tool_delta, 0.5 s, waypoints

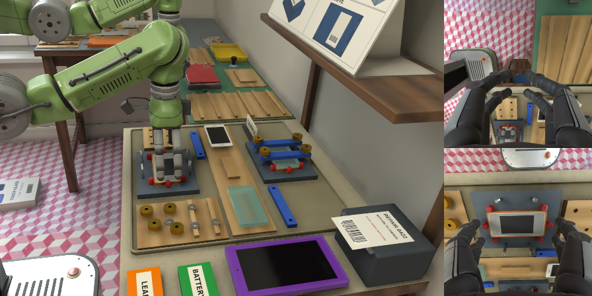R -103 458 710, -1 100 0, -21 0 98, 126, tips 18 -72 147, 18 71 147, -18 71 147, -18 -71 147. L -130 391 1037, 0 100 0, 99 0 17, 21, tips 19 19 147, 18 -18 146, -18 -18 146, -18 18 146. Base. Camera 512, 3 52 85, 100 -5 0

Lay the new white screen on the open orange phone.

R428567484500499500499t500500501i500501500m500501500r500499500 L500501500500500500499t500500500i500500500m500500500r500500500 B500500500
